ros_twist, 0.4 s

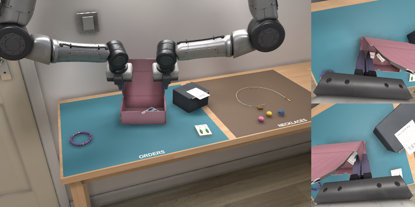R 180 -56 146, 42 0 -91, 1 -100 1, 1. L 190 114 147, 42 -4 -91, -12 -99 -1, 1. Base. Camera -804 52 650, 85 -6 -52, -8 -100 -1

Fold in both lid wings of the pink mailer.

right_twist: {linear: {x: -0.049, y: 0.010, z: -0.041}, angular: {x: 0.00, y: -0.65, z: -0.18}}
right_gripper: {position: 0.000}
left_twist: {linear: {x: -0.049, y: -0.005, z: -0.042}, angular: {x: -0.09, y: -0.65, z: 0.17}}
left_gripper: {position: 0.000}
cmd_vel: {linear: {x: 0.000, y: 0.000}, angular: {z: 0.000}}
